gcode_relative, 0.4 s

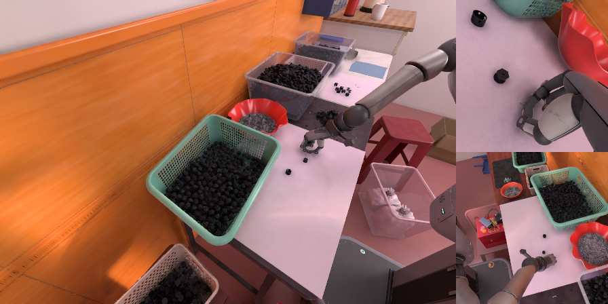R 464 -124 -1, -3 14 -99, 98 21 0, 0, tips 16 32 90, 16 42 92, 5 38 52, -8 36 47. Camera 410 498 556, 40 -58 -71, -82 -57 0

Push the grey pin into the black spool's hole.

G91 G1 X0.0 Y0.0 Z0.0 A0.0 B0.0 C0.0 S8.8
M100 (thumb) -1.0 -8.0 0.9
M100 (index) -1.0 10.2 0.6
M100 (middle) 0.0 -1.1 4.5
M100 (ring) 0.0 -2.0 4.6
